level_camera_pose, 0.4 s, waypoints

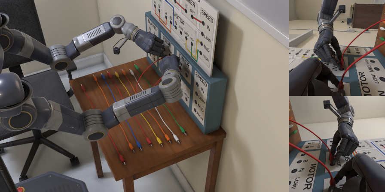R 94 924 1130, 50 58 64, -52 -38 76, 0, tips 18 38 124, 16 59 125, 6 45 62, -10 43 56, -22 42 51. L 52 925 1221, 84 54 -5, -20 38 90, 0, tips 18 -38 124, 16 -60 126, 7 -45 63, -10 -44 56, -22 -42 51. Base. Camera 1120, -2 69 73, 100 3 0
R524731532550558564448462576000t500500500i500500500m500500500r500500500l500500500 L513731555584554495480538590000t500500500i500500500m500500500r500500500l500500500 B500500500

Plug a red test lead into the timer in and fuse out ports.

R526732533551558564448462576000t498517493i503482493l501500500 L515732557584554496480538590000t499481492i504520492
